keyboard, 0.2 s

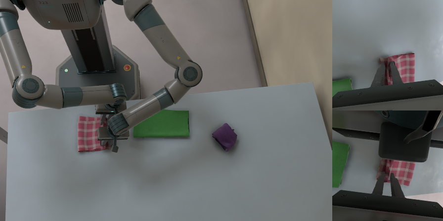R -233 1600 521, -29 94 -16, -95 -31 -10, 20. L -220 1602 420, -31 95 -5, -94 -31 -13, 20. Base. Camera 2430, 3 94 34, 100 -3 0

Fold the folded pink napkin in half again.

R> d2 r9 w1 e1 z20 L> d3 r9 z20
